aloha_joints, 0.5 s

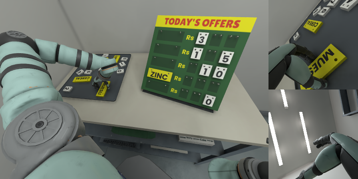R joints 10 11 -36 132 -134 -68 -128, 289 -112 315, 15 44 88, 5 -90 44, 81, tips 13 -10 103, 18 89 104, 3 90 105. L joints 91 102 -112 119 -142 108 -58, 327 512 19, 0 0 -100, 47 -88 0, 57, tips 12 -5 105, 18 -74 105, 3 -74 105. Torso joints 212. Base. Head 39 42. Camera 141 54 481, 46 47 -76, 62 -78 -10
[1.596, 1.783, -1.947, 2.081, -2.473, 1.879, -1.013, 0.70, 0.012, -0.005, 0.105, 0.018, -0.074, 0.105, 0.003, -0.074, 0.105, 0.180, 0.194, -0.623, 2.298, -2.339, -1.185, -2.235, 1.00, 0.013, -0.010, 0.103, 0.018, 0.089, 0.104, 0.003, 0.090, 0.105, 0.212, 0.000, 0.000, 0.000, 0.680, 0.733]

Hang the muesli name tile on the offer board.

[1.590, 1.777, -1.947, 2.079, -2.471, 1.871, -1.003, 0.71, 0.012, -0.004, 0.105, 0.018, -0.074, 0.105, 0.003, -0.074, 0.105, 0.180, 0.194, -0.623, 2.298, -2.339, -1.185, -2.235, 1.00, 0.013, -0.010, 0.103, 0.018, 0.089, 0.104, 0.003, 0.090, 0.105, 0.212, 0.000, 0.000, 0.000, 0.679, 0.733]
